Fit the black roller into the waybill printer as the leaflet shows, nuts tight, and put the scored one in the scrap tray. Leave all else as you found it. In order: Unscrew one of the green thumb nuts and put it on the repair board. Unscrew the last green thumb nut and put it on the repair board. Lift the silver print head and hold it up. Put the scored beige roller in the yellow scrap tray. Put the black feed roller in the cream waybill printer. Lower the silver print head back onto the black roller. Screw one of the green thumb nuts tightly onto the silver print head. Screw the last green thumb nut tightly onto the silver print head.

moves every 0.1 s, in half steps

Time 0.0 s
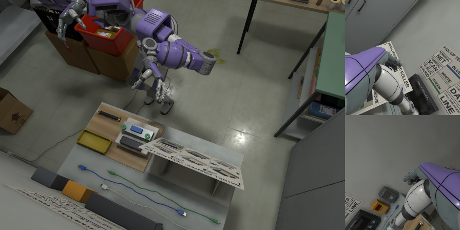C563 R376671442532528409406516471096t515488623i521606624m504606625r487607622e317676511 L459685367452517414413500549096t515512623i521394624m504394625r487393622e524714425

hold
R500496500 L500496500
R502486502e500496490 L502484502e500490500
R502472502e502488484 L502470502e500476500
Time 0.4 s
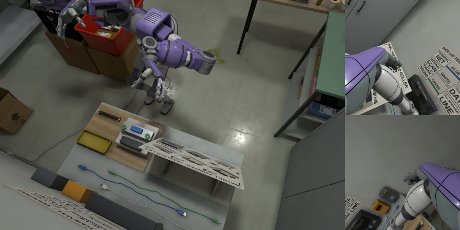C563 R376668442532527409406516471096t515488623i521606624m504606625r487607622e317675510 L460683367452517414413501549096t515512623i521394624m504394625r487393622e524713425

R500462500e502478486 L500462500e500462500
R500450500e504470490 L500452500e502448502
R500448502e506466494 L500448502e504444504
R500454502498500500500e504468498 L500454502e504450504
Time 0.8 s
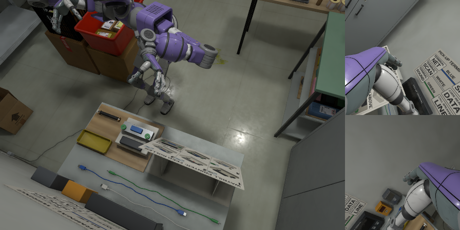C563 R376658443532527409406516471096t515488623i521606624m504606625r487607622e318669508 L460672367452517414413500549096t515512623i521394624m504394625r487393622e525702426

R500460500e502468498 L500460500498500500500e504454506
R500456500e504464500 L500456498e506448506
R500460500e504464500 L500458500e504450506
R500458500e504462500 L500456502e504446506
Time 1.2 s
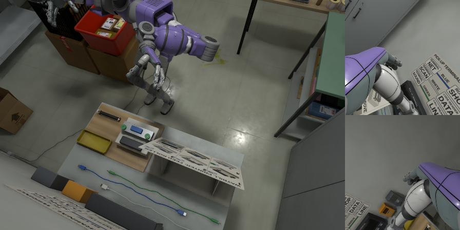C563 R376649443532527409406515471096t515488623i521606624m504606625r487607622e319662508 L460663367452516414413501549096t515512623i521394624m504394625r487393622e526691427

R500454500e504460502 L500456500e506442508
R500454500e504460502 L500454500e506438510
R500454500e504460502 L500454500e508434510
R500456500e504460502 L500454500e508430512
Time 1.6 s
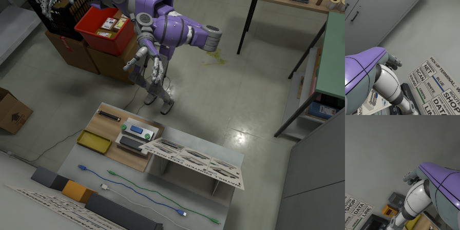C563 R376638443532527409406515471096t515488623i521606624m504606625r487607622e320653509 L460653367452516414413501549096t515512623i521394624m504394625r487393622e527678429

R500458498e504462504 L500458500e508432514
R498468498e502470504 L498470498502500500500e506444510
R498480498e500480502 L498482498e504460506
R498494498502500500500e500494498 L498496498
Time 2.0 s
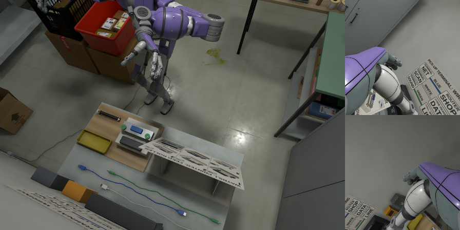C563 R376632442532527409406515471096t515488623i521606624m504606625r487607622e320647510 L460647367452517414413500548096t515512623i521394624m504394625r487393622e528666431

R498502498
hold
L502494502500500500500
hold
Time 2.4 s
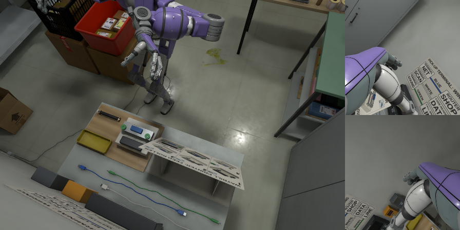C563 R376633442532528409406516471096t515488623i521606624m504606625r487607622e320647509 L460648367452517414413500549096t515512623i521394624m504394625r487393622e528665431

L500498500
B500502501
B501505503
B502509506
